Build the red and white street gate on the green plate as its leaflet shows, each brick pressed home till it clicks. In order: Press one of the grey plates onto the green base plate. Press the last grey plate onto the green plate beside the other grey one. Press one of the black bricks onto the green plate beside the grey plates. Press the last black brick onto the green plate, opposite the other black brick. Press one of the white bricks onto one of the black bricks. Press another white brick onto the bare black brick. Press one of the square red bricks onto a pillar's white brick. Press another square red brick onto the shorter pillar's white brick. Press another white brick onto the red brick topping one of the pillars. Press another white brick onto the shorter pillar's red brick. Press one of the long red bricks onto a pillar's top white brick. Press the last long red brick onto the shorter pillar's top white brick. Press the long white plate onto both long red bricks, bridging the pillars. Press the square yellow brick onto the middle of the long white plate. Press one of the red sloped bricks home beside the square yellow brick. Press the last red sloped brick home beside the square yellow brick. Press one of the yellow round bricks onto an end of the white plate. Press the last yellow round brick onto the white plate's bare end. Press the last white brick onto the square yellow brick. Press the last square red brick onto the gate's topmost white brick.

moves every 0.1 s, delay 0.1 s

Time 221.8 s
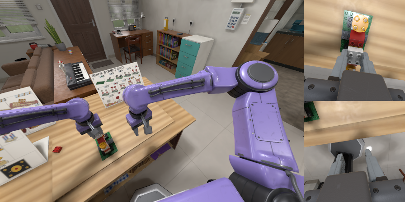C544 R487607311500600500580500559045e570538313 L426627316500600500581500559030e387534252

hold
L500510500
L500506500
L500501500
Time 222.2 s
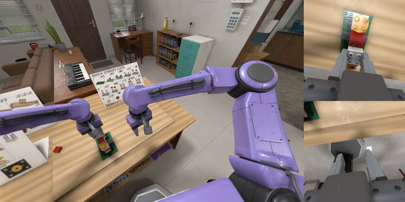C544 R487607312500600500580500559045e569539314 L426628317500600501581500559030e386535253

L500500500
hold
hold
hold
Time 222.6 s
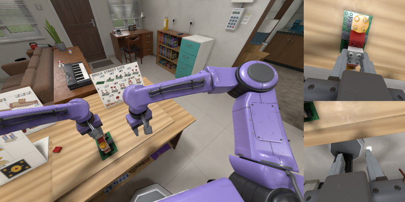C544 R487607311500600500580500559045e570538313 L426628316500600500581500559030e387535252

L500500500499500500514
hold
hold
hold
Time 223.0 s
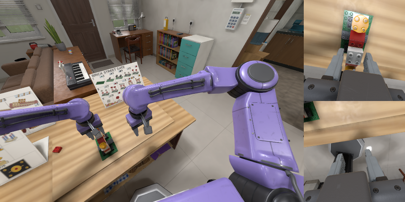C544 R487607311500600500580500559045e570538313 L426628316500600500581500559044e387535252

L500497500
L498484500500499500500
L492469499501496500500e497491484
L475458497501489500500e491490471
L454458494500481500500e486494462
